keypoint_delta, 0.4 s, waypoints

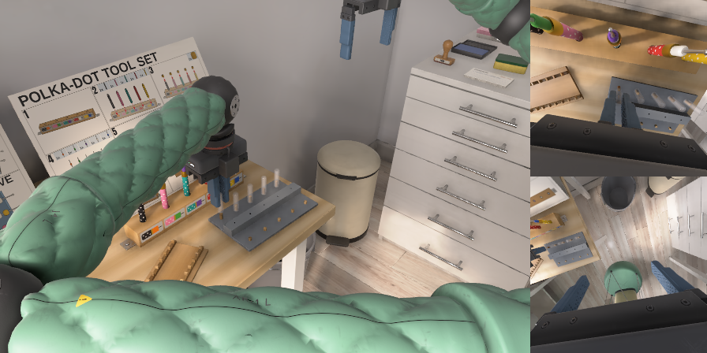R 199 312 866, 0 100 0, 76 0 65, 110. L -86 559 696, 0 100 0, 72 0 70, 11. Camera 620, 0 59 81, 100 -1 0

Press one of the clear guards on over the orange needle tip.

R500500500500499500500499500 L489385496493501493509501508
